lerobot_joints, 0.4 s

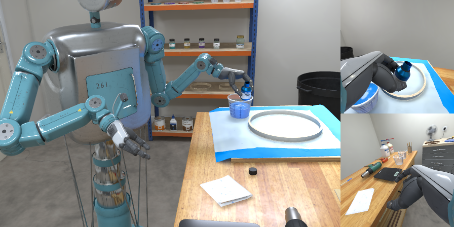R joints 42 39 -66 130 -4 -80 132, 474 -82 149, 49 62 -62, 79 -62 0, 39, tips 11 7 124, 21 83 125, 5 40 64. L joints -13 13 47 141 18 -73 64, 348 502 180, 72 -9 -68, -24 -96 -13, 35, tips 15 -21 124, 21 -71 125, 4 -71 125. Torso joints 396. Camera 1312 -590 660, -75 54 -37, 60 80 -4
{"right_j1.pos": 42.0, "right_j2.pos": 38.6, "right_j3.pos": -65.6, "right_j4.pos": 129.7, "right_j5.pos": -3.8, "right_j6.pos": -79.6, "right_j7.pos": 131.7, "right_grip.pos": 40, "right_thumb_x.pos": 10.7, "right_thumb_y.pos": 7.4, "right_thumb_z.pos": 124.2, "right_index_x.pos": 20.9, "right_index_y.pos": 82.6, "right_index_z.pos": 125.3, "right_middle_x.pos": 5.1, "right_middle_y.pos": 39.8, "right_middle_z.pos": 64.2, "left_j1.pos": -13.4, "left_j2.pos": 12.5, "left_j3.pos": 46.9, "left_j4.pos": 141.3, "left_j5.pos": 18.4, "left_j6.pos": -72.9, "left_j7.pos": 63.8, "left_grip.pos": 37, "left_thumb_x.pos": 14.8, "left_thumb_y.pos": -21.1, "left_thumb_z.pos": 124.4, "left_index_x.pos": 21.4, "left_index_y.pos": -71.1, "left_index_z.pos": 125.4, "left_middle_x.pos": 3.7, "left_middle_y.pos": -71.4, "left_middle_z.pos": 125.4, "t1.pos": 396.3}

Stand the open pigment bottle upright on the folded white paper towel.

{"right_j1.pos": 41.9, "right_j2.pos": 38.7, "right_j3.pos": -65.6, "right_j4.pos": 129.6, "right_j5.pos": -3.8, "right_j6.pos": -79.4, "right_j7.pos": 131.8, "right_grip.pos": 41, "right_thumb_x.pos": 10.0, "right_thumb_y.pos": 6.9, "right_thumb_z.pos": 124.5, "right_index_x.pos": 20.8, "right_index_y.pos": 82.6, "right_index_z.pos": 125.3, "right_middle_x.pos": 5.1, "right_middle_y.pos": 39.8, "right_middle_z.pos": 64.1, "left_j1.pos": -11.3, "left_j2.pos": 12.2, "left_j3.pos": 27.8, "left_j4.pos": 139.5, "left_j5.pos": 6.3, "left_j6.pos": -63.9, "left_j7.pos": 81.7, "left_grip.pos": 22, "left_thumb_x.pos": 17.8, "left_thumb_y.pos": -54.2, "left_thumb_z.pos": 113.3, "left_index_x.pos": 20.4, "left_index_y.pos": -48.3, "left_index_z.pos": 118.4, "left_middle_x.pos": 4.2, "left_middle_y.pos": -57.7, "left_middle_z.pos": 120.6, "t1.pos": 396.7}
